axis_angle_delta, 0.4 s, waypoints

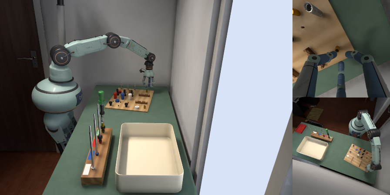R 604 301 66, 1 -1 -100, 94 34 0, 26, tips 0 -21 146, 18 10 147, -18 10 147. Base. Camera 528 -1519 776, 3 91 -41, 100 -2 3

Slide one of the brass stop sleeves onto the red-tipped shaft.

position: -1.6 -0.5 -2.5; rotation: 0.44 0.90 0.01 0.5; gripper: 2.6; thumb: 0.0 0.0 0.1; index: 0.0 0.1 0.0; middle: 0.0 0.0 0.0
